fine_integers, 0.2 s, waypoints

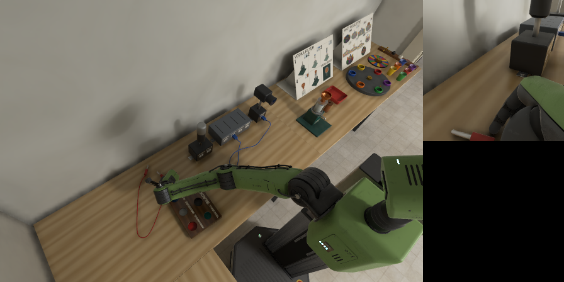R 331 -668 15, 13 -51 -85, -97 -24 -1, 13, tips 15 28 124, 15 67 126, 6 43 74, -10 40 66. Base. Camera 524 -141 1130, -39 -42 -82, -79 61 6
33084,-66830,1462,21582,-16900,6185,1261,1544,2756,12434,1529,6705,12560,623,4329,7440,-979,3996,6593,0,0,0

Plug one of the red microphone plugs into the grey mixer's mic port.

33155,-66861,1077,21630,-16912,6199,527,1444,3256,12434,1529,6105,12561,615,4398,7414,-976,3998,6529,4,-1,1
